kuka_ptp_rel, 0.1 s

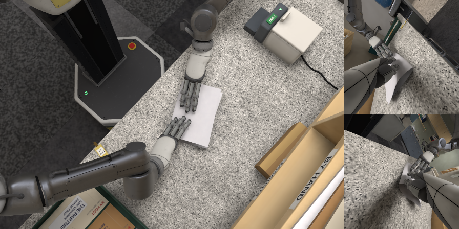R joints 58 58 -86 104 110 -30 -90, 562 -164 15, 32 19 -93, -43 90 3, 39, tips 30 105 101, 29 155 105, 5 165 110, -19 156 105. L joints 66 49 -119 118 -18 -38 67, 476 78 15, 37 7 -93, -24 97 -2, 40, tips 30 -105 101, 28 -155 105, 4 -166 110, -19 -156 106. Torso joints 849. Camera 623 -233 953, -15 17 -97, 75 66 -1

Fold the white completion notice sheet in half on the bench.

R: PTP_REL {A1 -0.35, A2 0.06, A3 -0.55, A4 0.26, A5 -0.87, A6 1.15, A7 0.89}
R: GRIP(38.7)
L: PTP_REL {A1 -0.30, A2 -0.18, A3 0.28, A4 -1.35, A5 -0.54, A6 1.85, A7 -0.36}
L: GRIP(39.6)
